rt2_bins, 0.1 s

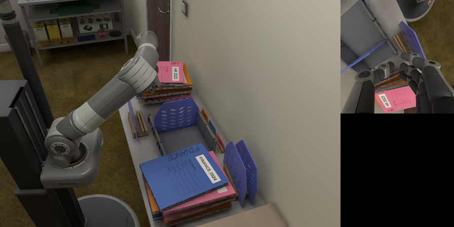R 363 426 285, -5 5 -100, -94 34 6, 14, tips 0 -20 176, 30 17 178, 0 17 178, -30 17 178. Base. Camera 413 -758 1181, 5 74 -67, 100 -5 1

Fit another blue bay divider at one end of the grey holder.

0 117 130 128 128 128 142 231 128 128 128 128 128 128 128 128 128 128 128 128 128 128 128
